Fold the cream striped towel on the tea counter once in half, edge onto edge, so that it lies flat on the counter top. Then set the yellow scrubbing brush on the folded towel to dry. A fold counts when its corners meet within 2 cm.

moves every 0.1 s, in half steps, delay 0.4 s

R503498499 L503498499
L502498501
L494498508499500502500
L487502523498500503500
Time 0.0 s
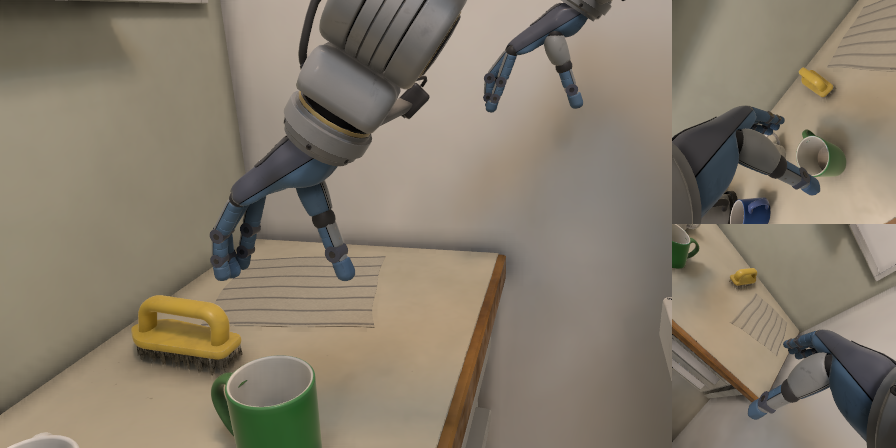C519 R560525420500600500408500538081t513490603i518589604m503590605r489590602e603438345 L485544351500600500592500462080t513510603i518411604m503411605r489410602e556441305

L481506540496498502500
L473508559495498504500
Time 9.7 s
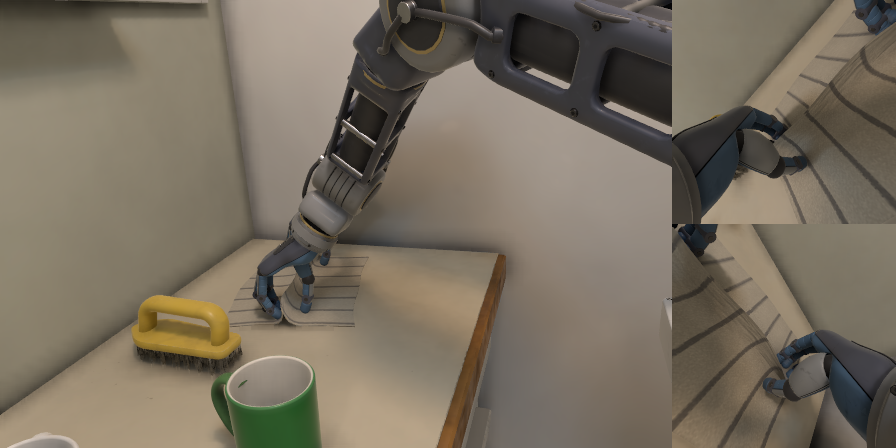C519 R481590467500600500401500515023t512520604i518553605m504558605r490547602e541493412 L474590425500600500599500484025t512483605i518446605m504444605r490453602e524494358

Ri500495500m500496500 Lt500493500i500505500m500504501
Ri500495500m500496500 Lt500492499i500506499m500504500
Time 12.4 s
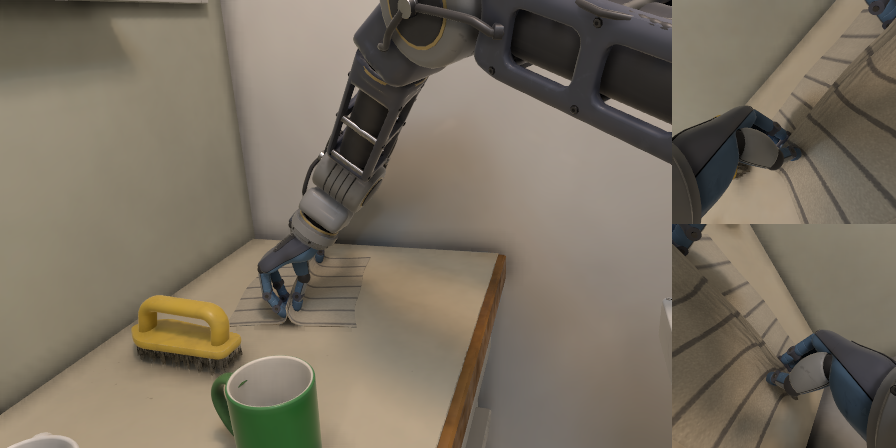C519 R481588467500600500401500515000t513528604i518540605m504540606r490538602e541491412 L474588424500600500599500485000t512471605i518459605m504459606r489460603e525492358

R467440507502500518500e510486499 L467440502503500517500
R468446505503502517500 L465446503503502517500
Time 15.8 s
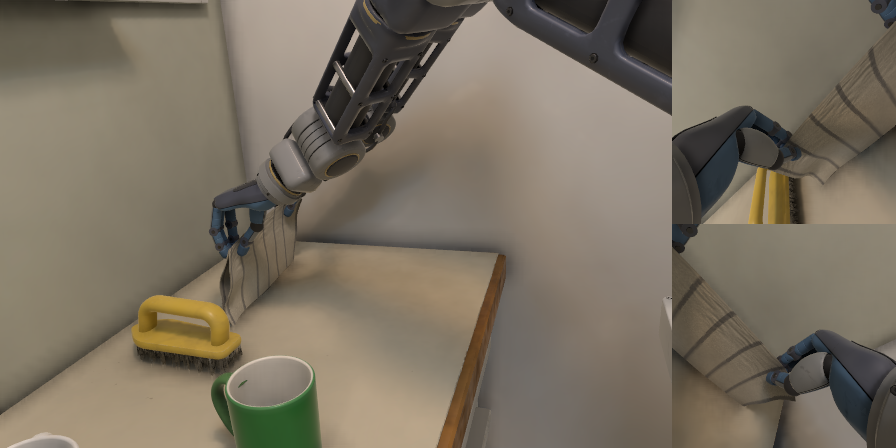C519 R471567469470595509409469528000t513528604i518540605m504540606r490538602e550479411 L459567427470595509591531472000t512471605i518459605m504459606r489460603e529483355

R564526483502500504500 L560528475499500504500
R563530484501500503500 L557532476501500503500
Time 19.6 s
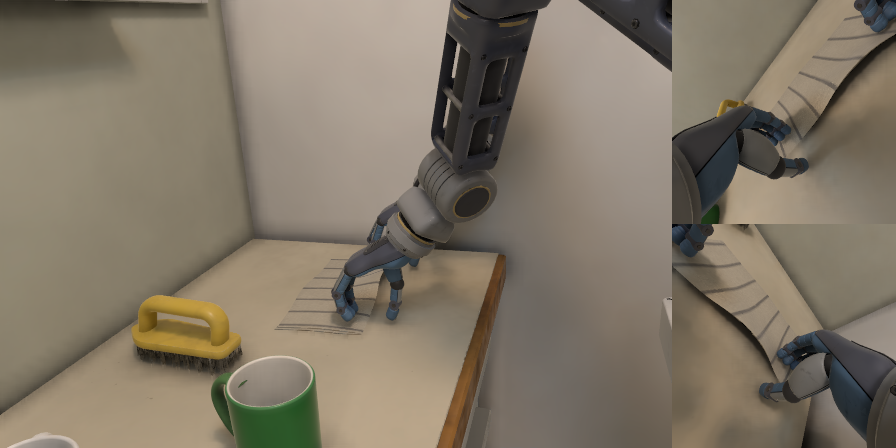C519 R517588455494600502405494529040t512512605i518565605m503565606r490566602e560473412 L504588413494600502595506471040t513487605i518435605m503434605r490434602e541476357

R504504501 L500506493499500497500m500500501
R505506503m500501500 L501506491
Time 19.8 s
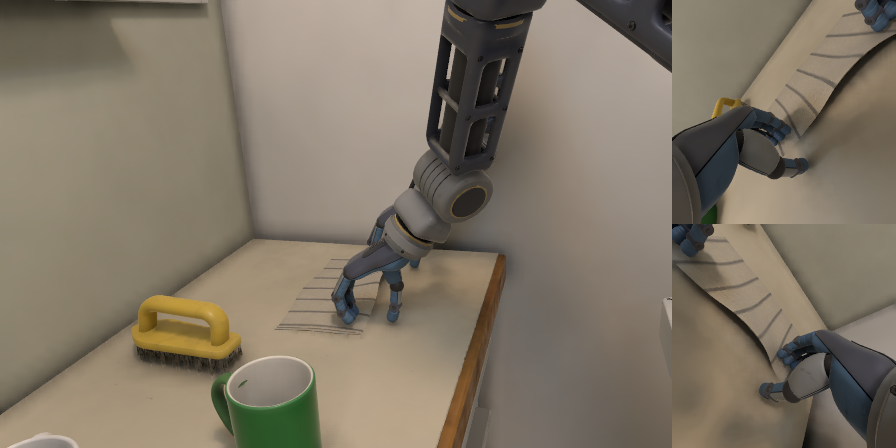C519 R517589455497600501404497529040t512512605i518565605m503565606r490566602e559473412 L504589412497600501596503471040t513487605i518435605m503434605r490434602e540477357

R507506504i500501500 L499506490i500499500
R505504503 Lm500500501
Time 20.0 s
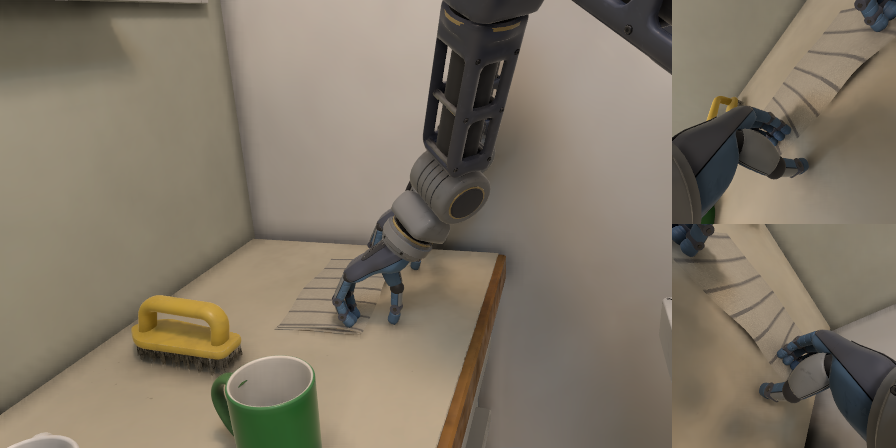C519 R517590455499600501404499529040t512512605i518565605m503565605r490566602e558474412 L504590412499600500596501471039t513487605i518435605m503434605r490434602e539477357

R506504502499500497500 Li499499500
R504504501 Lm500500501
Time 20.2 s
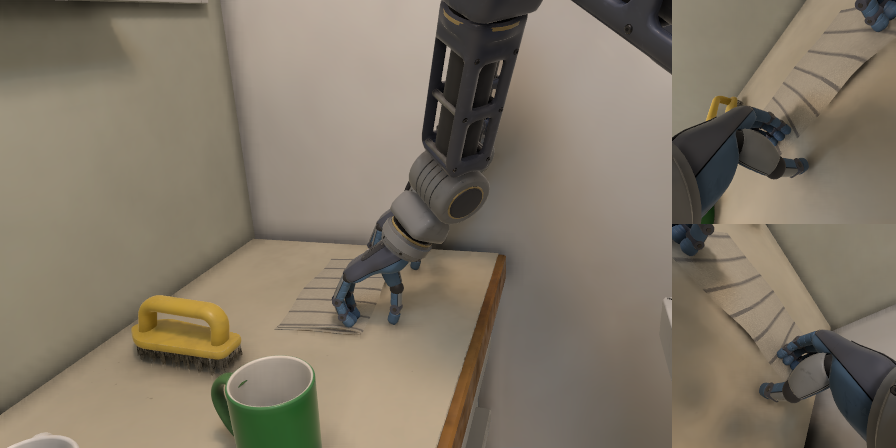C519 R517590456499600500404499529040t512512605i518565605m503565605r490566602e558474412 L504590412499600501596501471039t513487605i518435605m503434605r490434602e539477356

Rm500501501
R504500501t500496500i499505501m500506501r500505500 L501502491
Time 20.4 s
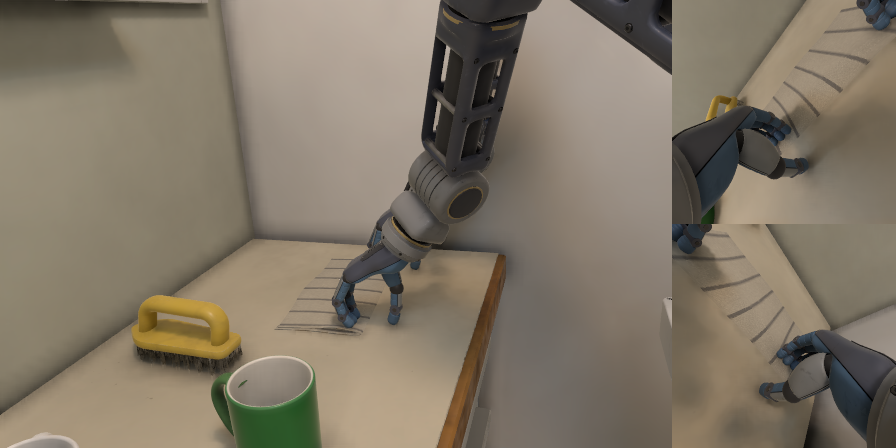C519 R517590456499600500404499529040t512512605i518565605m503565605r490566602e559474413 L504590412500600501596501470039t513487605i518435605m503434605r490434602e539477356

R503482499i499506501m500507501 L498486489498498499500m499500501
R498460496i499506500m500507501 L489464488
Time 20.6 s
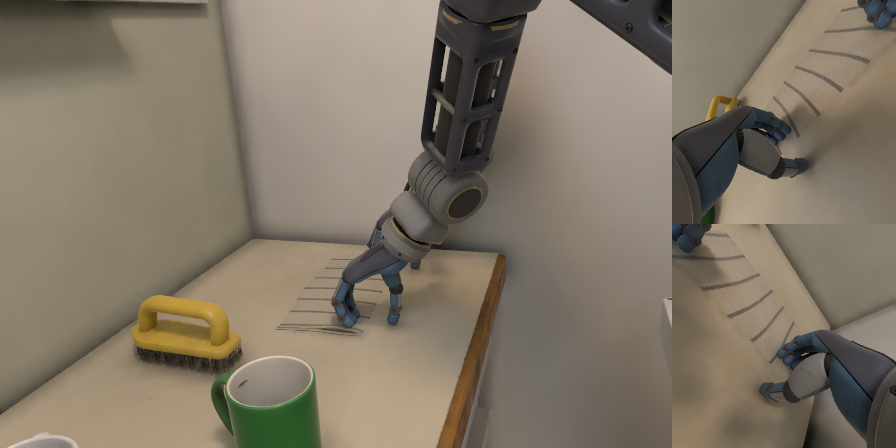C519 R518590456499600500404499529040t512512605i518565605m503565605r490566602e559474413 L504590412500600501596501470039t513487605i518435605m504435605r490434602e539477356

R484436484500490500500i500502500m500502500r500501500 L483436486500496500500
R472424474500478500500i500499500m500499500 L478418483500496500500
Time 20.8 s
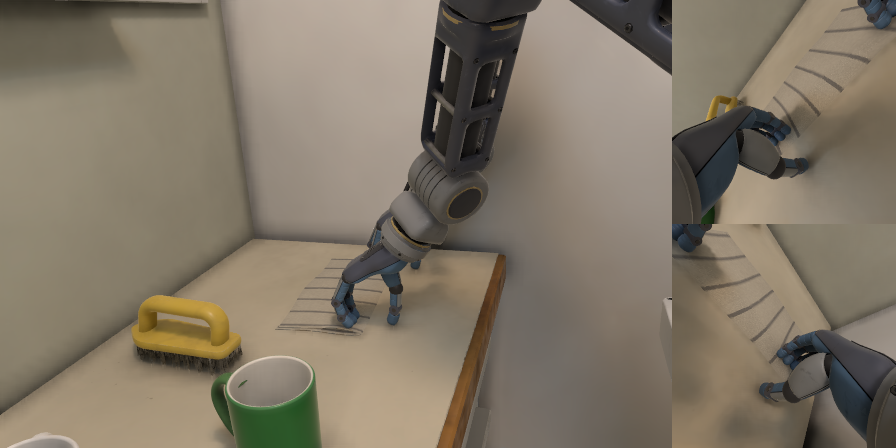C519 R518590456499600500404499528040t512512605i518565605m504565605r490566602e559474413 L504590412499600501596501470039t513487605i518435605m504435605r490434602e539477356

R457422464500474500500 L467414473500494500500m500500499
R448428458500474500500 L459418463500494500500
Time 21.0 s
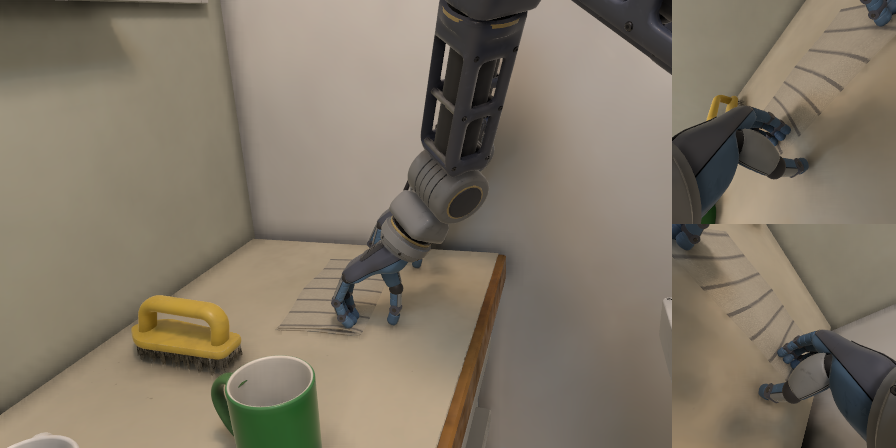C519 R518589456500600500404500529047t512510605i518569606m504570606r490569602e559473412 L504589411500600500596500471039t513487605i517434605m504435606r490434602e539476355

R450446457500472500500 L452426453500490500500
R455468460500468500500 L445434446500488500500
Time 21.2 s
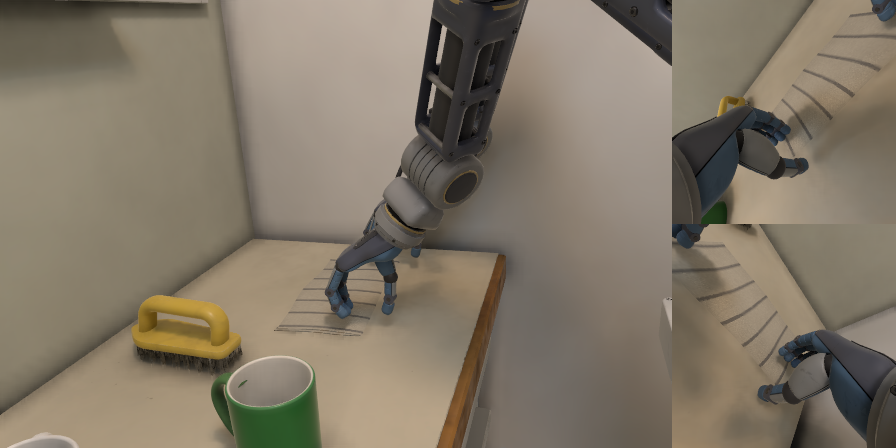C519 R516583455500600500403500526050t512509605i517571606m504572606r490570602e560469409 L502583410500600500596500472039t513487605i517434605m503435606r490434602e539472352

R448482458500466500500 L439446440500486500500
R440490453500464500500 L438454435500486500500t500506500i500494500m500494500r500494500
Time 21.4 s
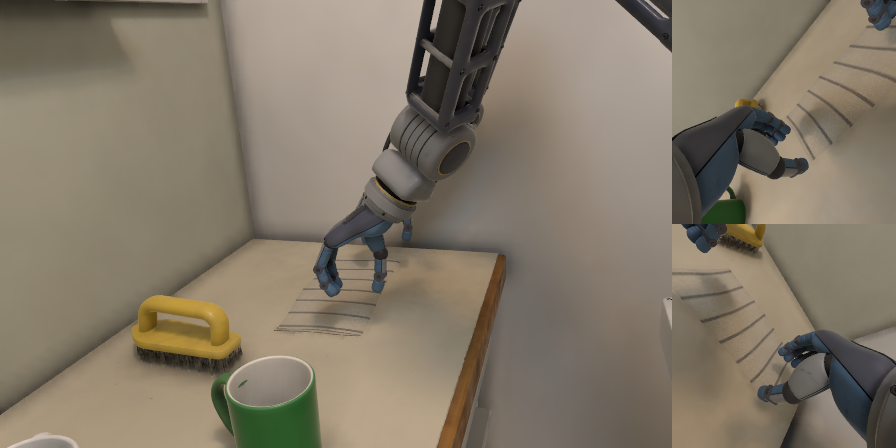C519 R512574452500600500401500517049t512509605i517570606m504571606r490570602e560465404 L498574407500600500597500474039t513487605i517434605m503435606r490434602e539466346

R436492448500464500500 L441458430500486500500t500511500i500489500m500489500r500489500
R435494447500464500500 L446458426500486500500
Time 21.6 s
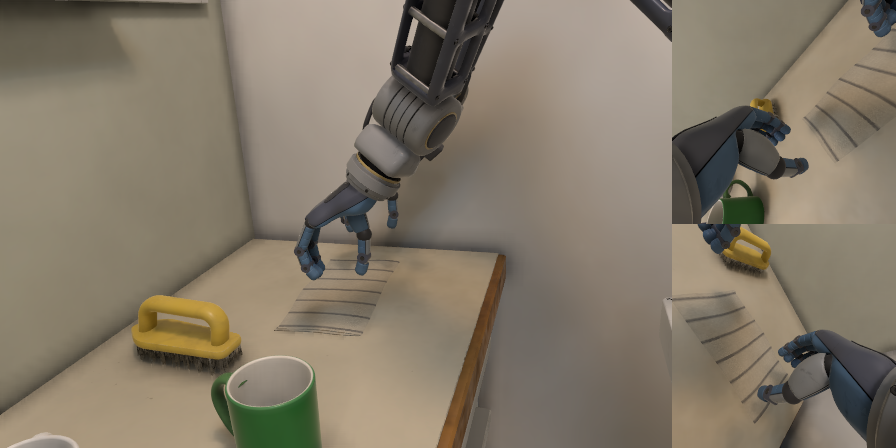C519 R506568447500600500400500506049t512509605i517570606m504571606r490570602e559462400 L493566403500600500597500477039t513487605i517434605m503435605r490434602e538462340

R435494447500466500500 L449460421500486500500
R435492447499466502500 L452462417500486500500
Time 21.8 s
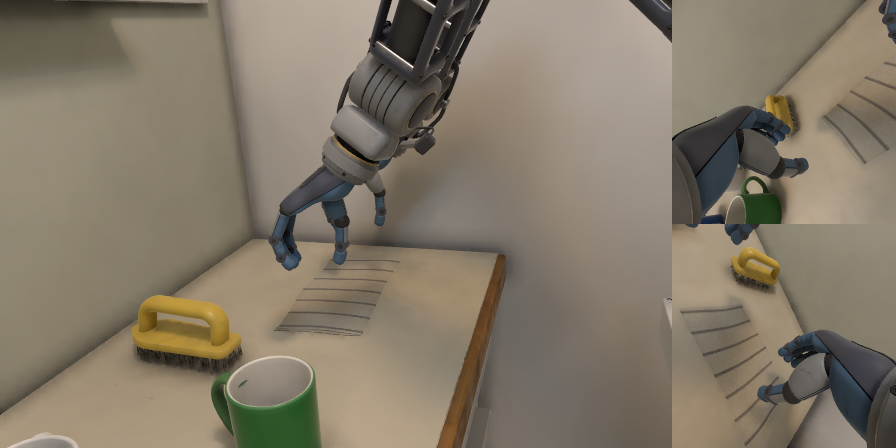C519 R501566443500600500400500493049t512509605i517570606m504571606r490570602e557463399 L486560396500600500598500482039t513487605i517434605m503435605r490434602e537458335

R436492445499464502500 L454464417500486500500
R435492447500464500500 L459466417500486500500e498482453
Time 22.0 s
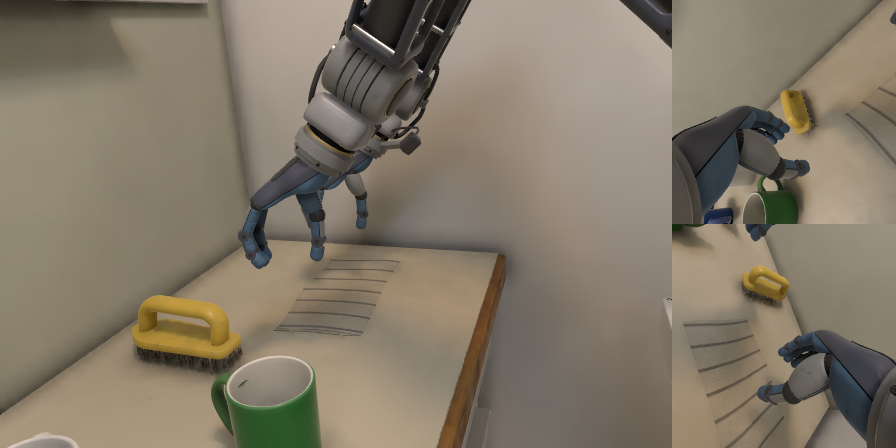C519 R493566437500600500402500480049t512509605i517570606m504571606r490570602e553464397 L480555389500600500599500487050t513492605i517429605m503429605r490429602e536456330

R433492446500464500500 L464468423500488500500
R433492446500464500500 L469472434500490500500
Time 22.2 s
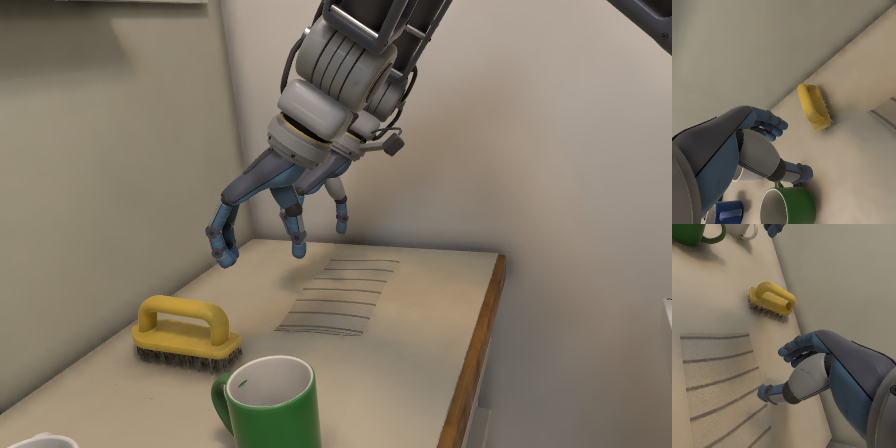C519 R486565432500600500406500467049t512509605i517570606m504571606r490570602e550466396 L474551381500600500600500493060t512497605i517424605m503424605r490424602e536453324

R435492447500466500500e453540483 L477480451499492502500
R435492447499466502500e453544483 L484486466499494502500
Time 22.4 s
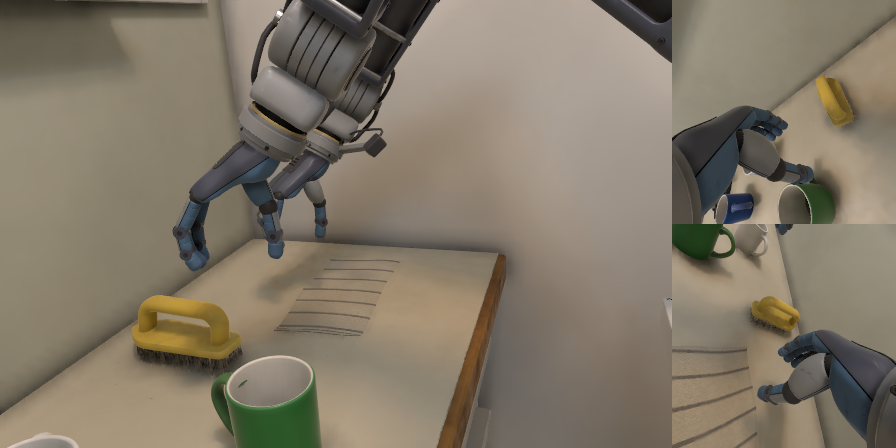C519 R481565428500600500409500458049t512509605i517570606m504571606r490570602e546468395 L470548374500600500600500496061t513498605i517424605m503424605r490423602e537451319

R435494447499464502500 L493492481
R436494448500464500500
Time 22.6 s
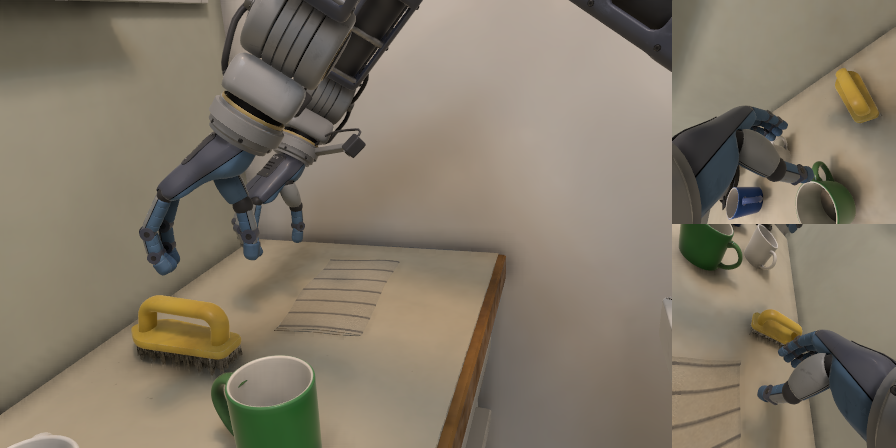C519 R471564420500600500418500443049t512509605i517570606m504571606r490570602e542471394 L465544363500600500600500502061t513498605i517423605m503424605r490423602e537449314

R442494454502468501500
R448492458502474501500
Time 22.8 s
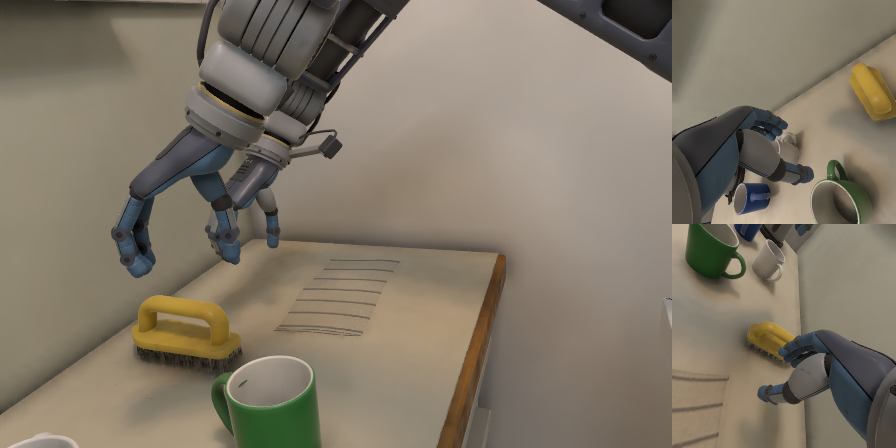C519 R464563415501600500426500433049t512509605i517570606m504571606r490570602e537475392 L462542358500600500600500506061t513498605i517423605m503424605r490423602e537448312

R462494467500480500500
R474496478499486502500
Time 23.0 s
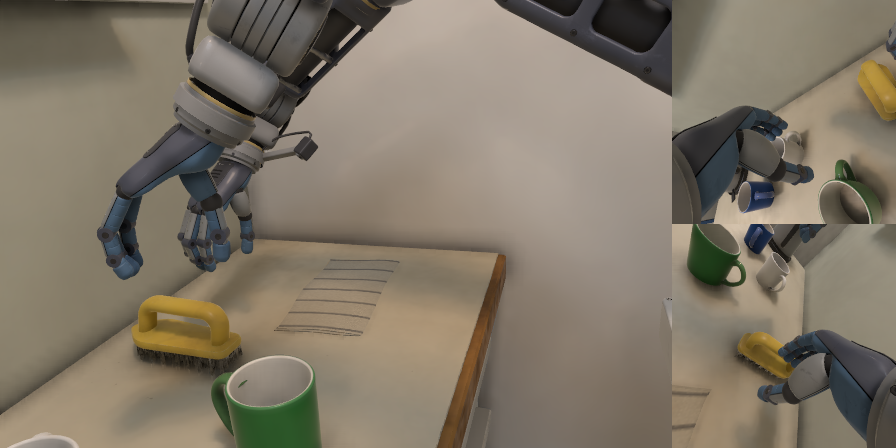C519 R457563409500600499436500423049t512509605i517570606m504571606r490570602e532481391 L461541356500600500600500507061t513498605i517423605m503424605r490423602e537448311

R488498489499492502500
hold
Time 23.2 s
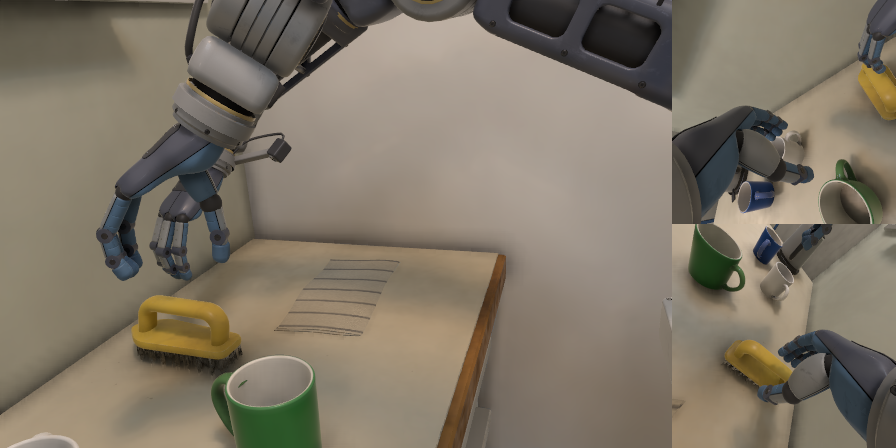C519 R452562405501600500444500417049t512509605i517570606m504571606r490570602e527487390 L461541355500600500600500507061t513498605i517423605m503424605r490423602e537448311

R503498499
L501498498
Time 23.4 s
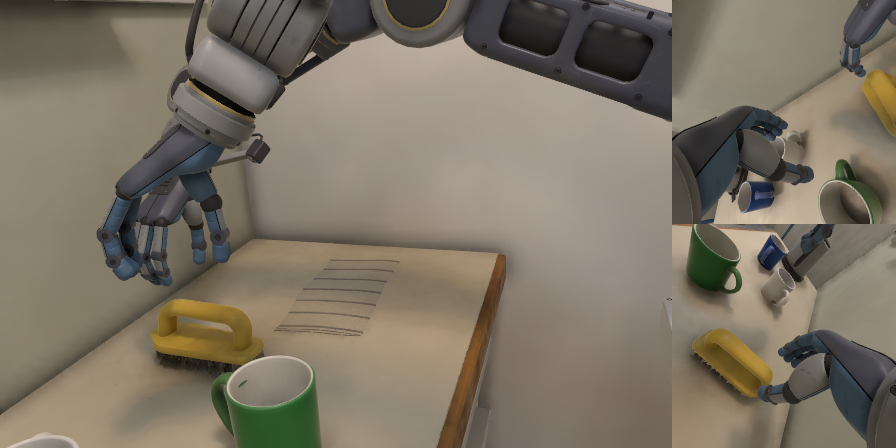C519 R445562400501600500453500412049t512509605i517570606m504571606r490570602e524492389 L461541355500600500600500507061t513498605i517423605m503424605r490423602e537448311

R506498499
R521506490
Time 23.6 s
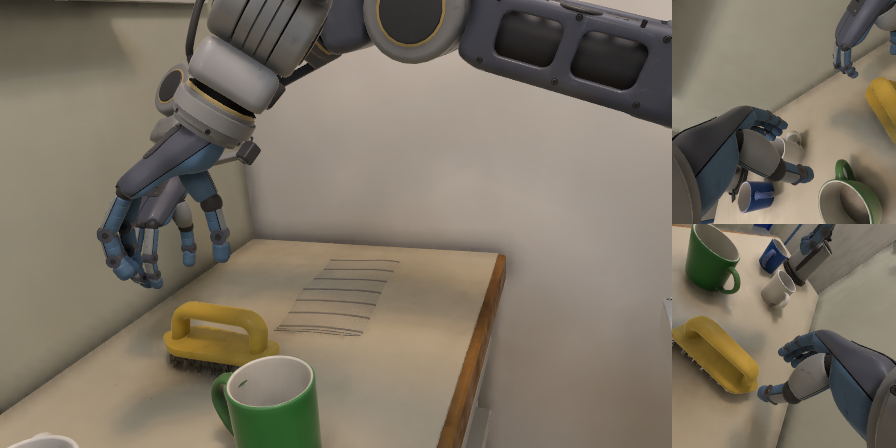C519 R444562399500600500456500410049t512509605i517570606m504571606r490570602e522495388 L461541356500600500600500507061t513498605i517423605m503424605r490423602e537448311

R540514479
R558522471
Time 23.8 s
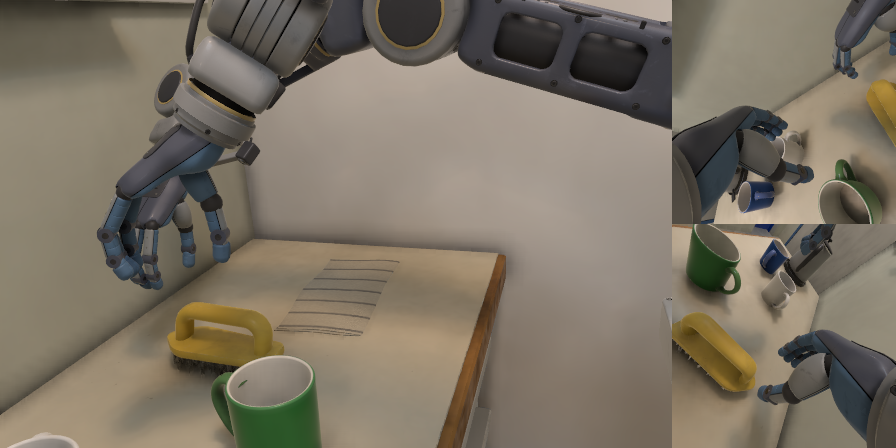C519 R444562399500600500456500410049t512509605i517570606m504571606r490570602e522495388 L461541356500600500600500507061t513498605i517423605m503424605r490423602e537448311

R562532469
R543546478
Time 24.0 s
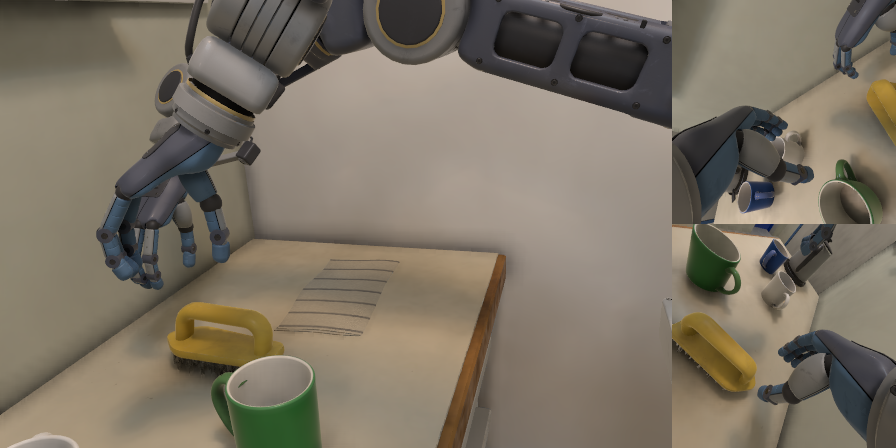C519 R444562399500600500456500410049t512509605i517570606m504571606r490570602e523495388 L461541355500600500600500507061t513498605i517423605m503424605r490423602e537448311

R519558489e490516501
R507554497
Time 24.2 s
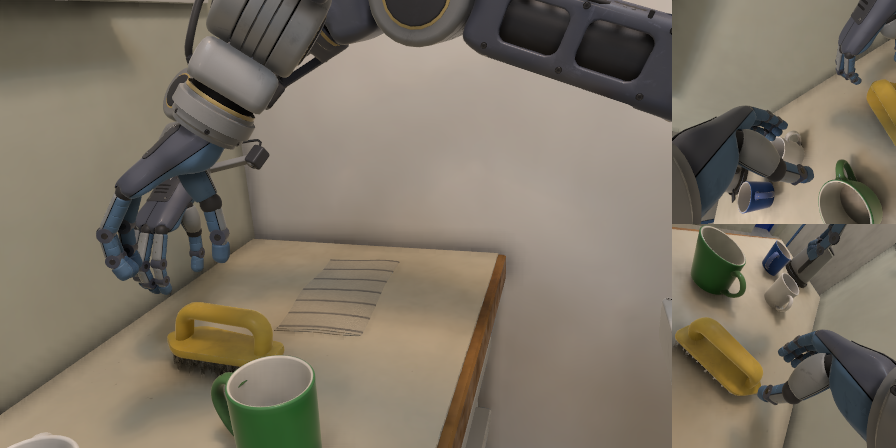C519 R448563397500600500456500410049t512509605i517570606m504571606r490570602e525489388 L461541355500600500600500507061t513498605i517423605m503424605r490423602e537448311

R504540498
R500520500
